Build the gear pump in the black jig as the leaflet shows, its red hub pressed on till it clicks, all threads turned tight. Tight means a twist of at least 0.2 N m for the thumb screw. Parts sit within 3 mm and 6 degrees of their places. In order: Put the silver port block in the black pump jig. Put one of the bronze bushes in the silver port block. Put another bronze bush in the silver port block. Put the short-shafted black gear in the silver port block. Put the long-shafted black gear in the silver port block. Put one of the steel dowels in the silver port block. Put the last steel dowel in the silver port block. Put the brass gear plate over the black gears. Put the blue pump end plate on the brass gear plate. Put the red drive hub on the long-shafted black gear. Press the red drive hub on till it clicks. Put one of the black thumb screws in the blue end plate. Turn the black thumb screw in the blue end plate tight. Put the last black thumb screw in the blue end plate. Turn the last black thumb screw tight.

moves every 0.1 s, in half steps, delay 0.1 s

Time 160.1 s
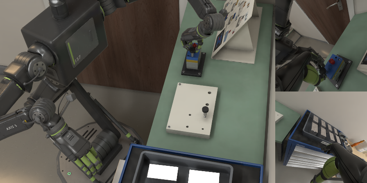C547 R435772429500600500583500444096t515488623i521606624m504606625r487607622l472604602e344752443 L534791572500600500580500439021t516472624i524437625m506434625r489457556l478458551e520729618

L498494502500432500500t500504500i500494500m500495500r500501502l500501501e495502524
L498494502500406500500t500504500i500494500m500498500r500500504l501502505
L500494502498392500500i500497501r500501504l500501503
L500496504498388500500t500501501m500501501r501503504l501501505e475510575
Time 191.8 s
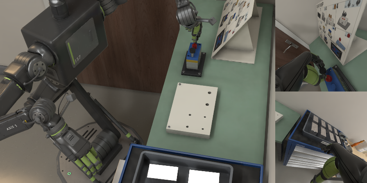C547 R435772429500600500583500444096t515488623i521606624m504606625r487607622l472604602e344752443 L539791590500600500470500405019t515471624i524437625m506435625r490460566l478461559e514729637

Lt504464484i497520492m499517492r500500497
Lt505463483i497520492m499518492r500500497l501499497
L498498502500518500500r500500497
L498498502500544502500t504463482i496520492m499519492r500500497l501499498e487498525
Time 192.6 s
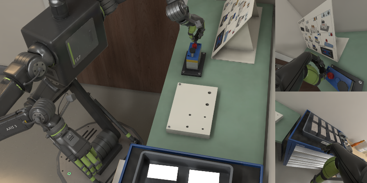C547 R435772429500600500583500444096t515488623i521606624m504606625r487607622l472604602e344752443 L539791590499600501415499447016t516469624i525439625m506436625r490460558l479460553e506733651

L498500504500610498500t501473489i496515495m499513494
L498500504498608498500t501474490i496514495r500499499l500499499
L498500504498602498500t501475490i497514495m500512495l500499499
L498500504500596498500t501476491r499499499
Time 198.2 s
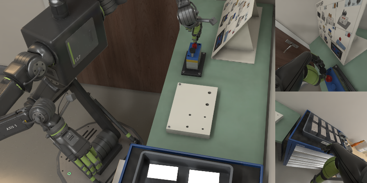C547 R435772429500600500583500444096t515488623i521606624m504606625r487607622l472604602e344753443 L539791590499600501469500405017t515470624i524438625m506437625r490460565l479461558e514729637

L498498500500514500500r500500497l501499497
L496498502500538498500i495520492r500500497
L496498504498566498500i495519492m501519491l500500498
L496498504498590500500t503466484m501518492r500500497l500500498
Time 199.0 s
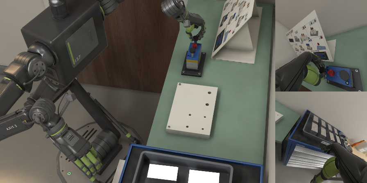C547 R435772429500600500583500444096t515488623i521606624m504606625r487607622l472604602e344753443 L538791590499600501402499481016t516469624i524438625m506436625r491460558l479460552e499739660

L498500504500604498500t500478492i497513495m500512495r499499499l500499499
L498500504498598498500t500478492m500511495l500499499
L498500504498594500500t500479493i497512496r499499499
L500498504500590500500t500477492i498514495m501512495r500499499e467526518
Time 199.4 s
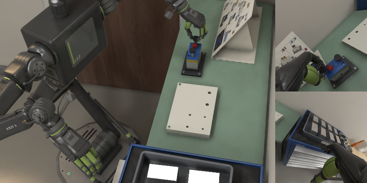C547 R435772429500600500583500444096t515488623i521606624m504606625r487607622l472604602e344752443 L538791590499600501415499552017t516469624i524438625m505436625r490459557l478458551e485748671

L500498504500588500500t500474490i498515494m500514494r500498499
L500498504498590500500
L500498504498592500500
L502498504498592500500t501475490i496514495
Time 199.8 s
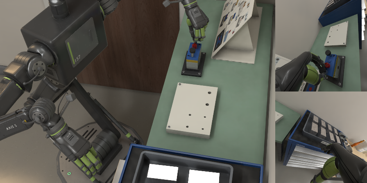C547 R435772429500600500583500444096t515488623i521606624m504606625r487607622l472604602e344752443 L538791590499600501466499594016t515469624i525439625m505436625r490457556l478458551e485749671

L502498502500598500500
L502498502500604500500
L502498502500608500500
L502498500500610500500e573454429
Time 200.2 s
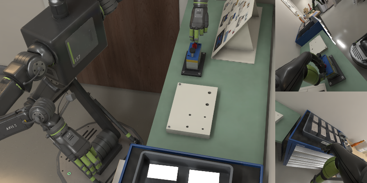C547 R435772429500600499583500444096t515488623i521606624m504606625r487607622l472604602e344752443 L538791591500600501549499587016t515469624i524439625m505436625r490457556l478458551e497741662

L502498498500610502500
L502498498500610502500
L500498498500610500500e556474417
L500498498500610500500
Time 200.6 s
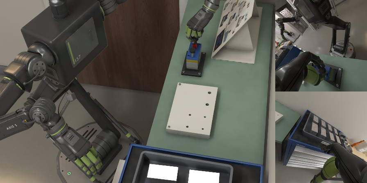C547 R435772429500600499583500444096t515488623i521606624m504606625r487607622l472604602e344752443 L539791591500600501594500534016t515469624i524439625m505436625r490457556l478458551e511734645

L498498498500606500500e535474430
L498498498500600502500
L498498498502580502500
L496498498502558500500t501481493i498511496m500510496e509488474
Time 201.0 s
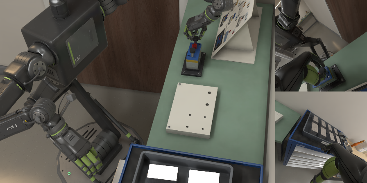C547 R435772429500600499583500444096t515488623i521606624m504606625r487607622l472604602e344752443 L539791591499600501594501465016t515469624i524439625m505436625r490457556l478458551e516730633

L496498498500536500500t500493498i499504499m500504499
L496498498500514500500t500501500i500499500m500499500
L496496498500484500500t500503500i500497500m500496500
L496494500500454500500t499504500i500495500m500494500
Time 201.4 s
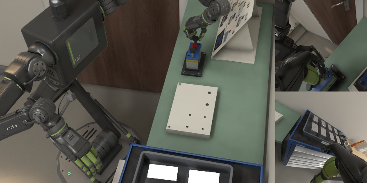C547 R435772429500600500583500444096t515488623i521606624m504606625r487607622l472604602e344752443 L539791590499600501589501455021t515472624i525437625m505435625r490457556l478458551e516729632

L498494500500422500500t499505500i499493500m501495500r500502503l500500503
L498494502500400500500t500503500i499495500m501498500r500503504l500501503e478510549
L500496504500390500500r500501505l501502506
L500496504498388500500r500501503
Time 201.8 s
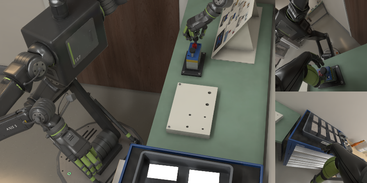C547 R435772429500600500583500444096t515488623i521606624m504606625r487607622l472604602e344753443 L539790590499600501598500522030t515476624i524430625m506430625r490459560l478460555e512731642

L498498502498388500500r500500502l500500503
L496498502500388500500r500500502l500500502
L496498502500388498500r500500502
L498496502498388498500r500500502
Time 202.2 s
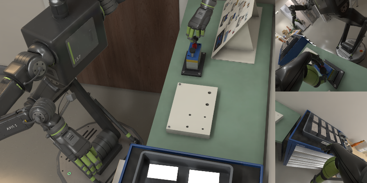C547 R435772429500600500583500444096t515488623i521606624m504606625r487607622l472604602e344752443 L539791591499600502549499587030t515476624i524430625m506431625r490459563l478460558e500739659

L498496500498392498500r500500502l500500501
L496496500498396498500r500500502
L496498500498402498500
L498498500498408500500e457530524
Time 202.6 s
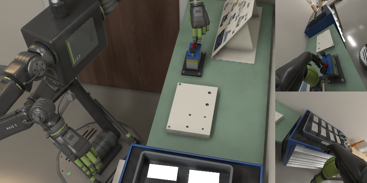C547 R435772429500600500583500444096t515488623i521606624m504606625r487607622l472604602e344752443 L538790591500600501473499596030t515476624i524430625m506431625r490460565l478460559e486747670

L498498498500410500500
L498498498500410500500l501501500
L498500498500410500500
L500498498500408500500
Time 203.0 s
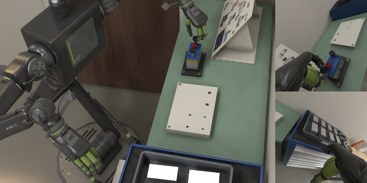C547 R435772429500600499583500444096t515488623i521606624m504606625r487607622l472604602e344752443 L538790590499600501419499559030t515476624i524430625m506431625r490460566l479461559e483749672

L502498498500406500500
L502500498500404500500
L502500498500398500500
L502500498500394502500e585444422
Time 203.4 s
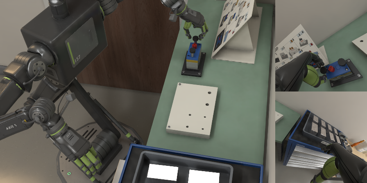C547 R435772429500600499583500444096t515488623i521606624m504606625r487607622l472604602e344752443 L538790590499600500400499491030t515476624i524430625m506431625r490460566l479461559e496742663

L502500498502390502500
L502498502502390502500t500496500i500505500m500504500e570444407
L500502500502394502500
L500500502502406502500t500496500i500505500m500504500
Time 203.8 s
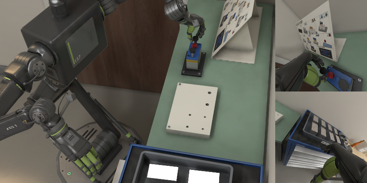C547 R435772429500600500583500444096t515488623i521606624m504606625r487607622l472604602e344752443 L539791590500600500444500417023t515473624i524435625m506434625r490460566l479461559e511732645

L498502502502430504500t500497500i500505500m500504500e526482449
L498502502502458502500t500497500m501500500e513478469
L498498502502480500500t500498500i500502500m500501500
L496498500500494502500t502482494i499508497m500509496r500500499l500499499
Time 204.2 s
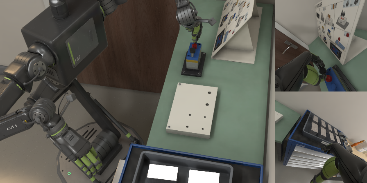C547 R435772429500600500583500444096t515488623i521606624m504606625r487607622l472604602e344752443 L539791590500600501469501405021t514471624i524437626m506434625r490460566l479461559e514728637

Lt504471489i497514495m499515494r500500497l500500497
Lt504471488i497515494m499514494l501500497
L498498502500510500500t504470487i497517493m499515493r500500497l501500497
L498498502500534500500t505467484i497519492m500516492r500500497
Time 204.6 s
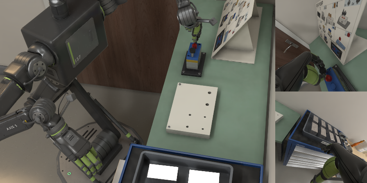C547 R435772429500600500583500444096t515488623i521606624m504606625r487607622l472604602e344753443 L539791590499600501467500406016t515468624i524437625m505437625r490460562l479461556e514728637

L498498504500560500500t505465483i497520492m500517492l500500498
L498498504498586498500r500500497l500500498e465510562
L498498504498602498500t504466484i497519493l500500498
L498500504500608498500t503469485i497517493m500515493r500499497l500499498
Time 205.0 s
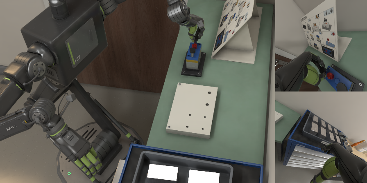C547 R435772429500600500583500444096t515488623i521606624m504606625r487607622l472604602e344753443 L539791590499600500420499441016t516468624i525438625m506437625r490460559l479461554e507732650

L498500504500608498500t503471487i496516494m500514494l500499498
L498498504500608500500t502473488i496515494m500513494
L498500502500604500500t502474490m499512495r499499499l500499499
L498500502498598498500
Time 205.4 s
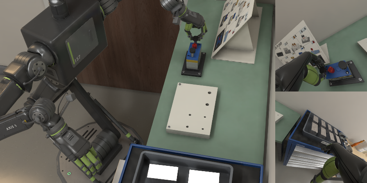C547 R435772429500600500583500444096t515488623i521606624m504606625r487607622l472604602e344752443 L538791590499600501401499516016t516468623i523437625m506437625r490459557l479459552e491745667

L498500504498594498500t502474489r500499499l500499499
L500498504498592500500
L500498504500588500500t502472488i498517494m501514494r500498499
L500498504498588500500t502469486i498519493m501515493
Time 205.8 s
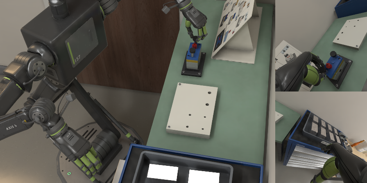C547 R435772429500600500583500444096t515488623i521606624m504606625r487607622l472604602e344752443 L538791590500600501440499580016t516468623i524437625m506436625r490457556l478458551e483750672

L502498502498590502500
L500498502500592502500
L500498502500596500500t503470487i496517493
L500498500500602502500t503472488i496516494m499515494
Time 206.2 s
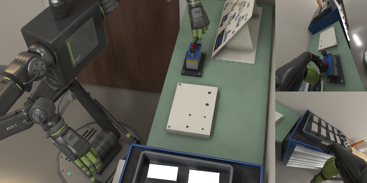C547 R435772429500600500583500444096t515488623i521606624m504606625r487607622l472604602e344752443 L538791590500600501497499600016t515468623i525438625m507436625r490457556l478458551e489746668

L500498500500606502500t503473489
L500498500500608502500m499514494e571448431
L500498500500610500500t503474489i496515494
L500498500500610500500m499513494
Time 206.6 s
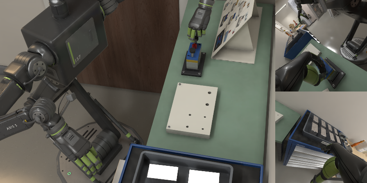C547 R435772429500600499583500444096t515488623i521606624m504606625r487607622l472604602e344752443 L539791591500600501570500572016t515468623i524438625m507436625r490457556l478458551e504736654

L498498498500610500500
L498498498502610500500t504472488i498516494m499514494e547478422
L498498498502606500500t504470487i498517494
L498500498500602500500e525482443
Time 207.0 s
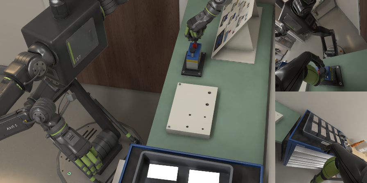C547 R435772429500600499583500444096t515488623i521606624m504606625r487607622l472604602e344752443 L539791591499600501600501499016t515469623i524438625m506437625r490457556l478458551e514732638

L496498500500584500500e516478457
L496498500502562500500t503474490i497514495m499512495
L498500500502538498500t501489497i499506498m500505498
L498498500500518498500t500501500i500499500m500499500
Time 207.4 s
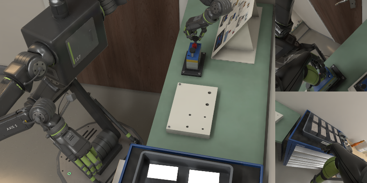C547 R435772429500600500583500444096t515488623i521606624m504606625r487607622l472604602e344753443 L539791590499600501588502452017t516469624i524438625m506437625r490457556l478458551e517729632

L498498500500488498500t499503500i500497500m501497500
L498496502500460500500t499504500i500496500m500495500
L498494502500428500500t499505500i499495500m500495500r500502504l500501503e489504527
L498494502500404500500m500497500r500501503
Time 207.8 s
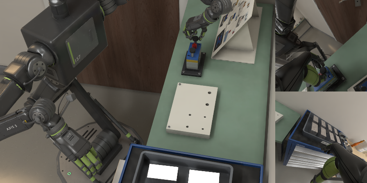C547 R435772429500600500583500444096t515488623i521606624m504606625r487607622l472604602e344753443 L539791590499600501597501478026t515474624i524433625m506432625r490457557l478459551e515729635

L500494504500392498500r500502507l501502506e471514561
L500496504498388498500r500501504l500501504
L498498502498388500500t500500501r500500504l500500503
L498498502498388500500m500500501r500500502l500500502
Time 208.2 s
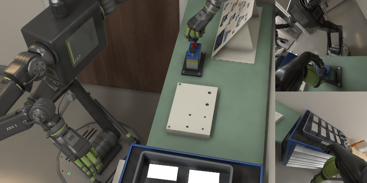C547 R435772429500600500583500444096t515488623i521606624m504606625r487607622l472604602e344753443 L539791590499600501576500565030t515476624i524431625m506431625r490459563l478460557e508734650

L498498502500388498500r500500502
L496496502500388498500
L496496500498392498500r500501501l501500501
L496496500498396498500r500501501
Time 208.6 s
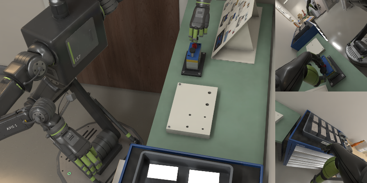C547 R435772429500600500583500444096t515488623i521606624m504606625r487607622l472604602e344753443 L539791591499600501514499599030t515476625i524431625m506431626r490459565l478461559e493743666

L498498500498400498500r500501501
L498498498498406498500l500500501e455536524
L498498498498410500500
L498498498498410500500
